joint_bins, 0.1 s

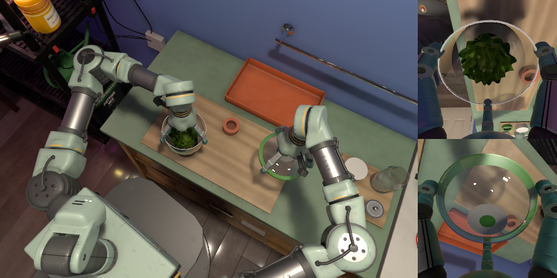R joints 108 32 -98 87 -112 112 92, 543 -180 220, 0 0 -100, -26 97 0, 142, tips 0 -85 145, 74 41 145, -73 41 146. L joints 94 35 -82 116 -125 121 78, 428 132 171, 0 0 -100, 79 61 0, 142, tips 0 83 146, 69 -39 147, -70 -39 147. Torso joints 277. Base. Camera 148 -160 1070, 31 21 -92, 62 -79 3

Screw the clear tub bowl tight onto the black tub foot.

128 128 128 128 128 128 128 248 128 128 128 128 128 128 128 128 128 132 129 122 128 133 121 89 233 128 128 128 128 128 128 128 128 128 128 128 128 128
